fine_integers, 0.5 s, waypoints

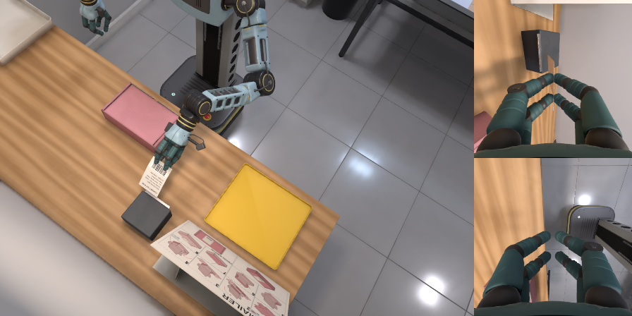R 391 -215 142, 0 0 -100, -100 -1 0, 5, tips 19 -11 132, 19 11 131, -19 11 131, -19 -11 131. L 684 332 172, 85 1 -53, 53 0 85, 0, tips 18 7 131, 19 -5 131, -19 -5 131, -19 8 131. Base. Camera 945 670 1215, -37 -14 -92, -56 82 10
39119,-21451,14236,22298,-22101,10,538,1854,-1098,13163,1857,1060,13105,-1857,1092,13118,-1857,-1107,13103,68372,33214,17189,16048,16230,8984,0,1831,740,13097,1857,-530,13087,-1857,-528,13068,-1857,756,13065,0,0,0

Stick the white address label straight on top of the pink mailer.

39136,-21459,14226,22295,-22100,11,559,1855,-1094,13165,1857,1090,13116,-1857,1069,13145,-1857,-1156,13134,58430,24915,17482,15991,16240,9040,0,1831,379,12950,1857,7,12857,-1857,50,12790,-1857,238,12848,1,4,2
